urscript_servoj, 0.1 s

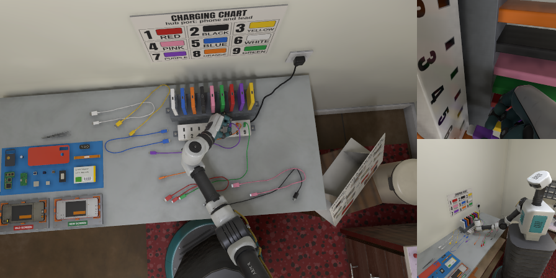R joints 29 2 48 -65 -69 28, 523 -412 887, -37 -74 -56, 89 -46 2, 5, tips 19 33 106, 18 60 108, 6 45 63, -10 43 56, -22 41 51. Torso joints 430. Base. Camera 346 -205 2091, 15 -8 -99, -54 -84 -1
servoj([0.5058, 0.0376, 0.8368, -1.1383, -1.2051, 0.4906])
rq_move(243)
set_thumb([0.019, 0.033, 0.106])
set_index([0.018, 0.060, 0.108])
set_middle([0.006, 0.045, 0.063])
set_ring([-0.010, 0.043, 0.056])
set_little([-0.022, 0.041, 0.051])
set_torso([0.430])
set_base([0.000, 0.000, 0.0000])

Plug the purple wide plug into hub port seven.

servoj([0.5116, 0.0413, 0.8153, -1.1292, -1.1929, 0.5033])
rq_move(255)
set_thumb([0.018, 0.037, 0.104])
set_index([0.019, 0.054, 0.105])
set_middle([0.006, 0.044, 0.063])
set_little([-0.021, 0.041, 0.051])
set_base([0.000, 0.000, -0.0001])
